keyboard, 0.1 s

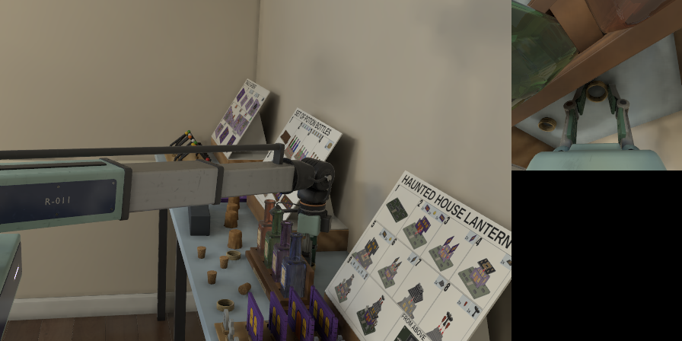R 163 604 1476, 0 100 0, 31 0 95, 37. Base. Camera 1429, 1 25 97, 100 -5 0

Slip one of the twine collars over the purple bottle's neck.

> a1 r24 s5 e5 x4
